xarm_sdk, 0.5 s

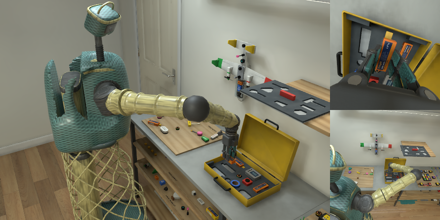R 729 -309 97, 0 0 -100, 94 33 0, 30. Base. Camera 80 -1703 1188, 17 87 -46, 98 -20 -2
arm.set_servo_cartesian([728.7, -308.8, 97.4, -179.9, 0.1, 109.4])
arm.set_gripper_position(231)
base.move(0.0, 0.0, 0.0)

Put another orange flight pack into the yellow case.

arm.set_servo_cartesian([733.9, -321.5, 76.9, -180.0, 0.2, 109.4])
arm.set_gripper_position(0)
base.move(0.1, 0.0, 0.0)
